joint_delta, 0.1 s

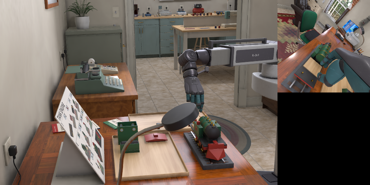R joints -16 92 97 34 -80 -72, 591 255 158, 1 0 -100, 9 100 0, 25, tips 15 28 122, 24 68 123, 6 67 122, -8 31 78, -18 32 70. Torso joints 586. Base. Camera 1176 1698 659, -21 -94 -26, -97 23 -3

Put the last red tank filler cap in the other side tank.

R543480490516439385501t500499500i500500500m500500500r500500499l500500500
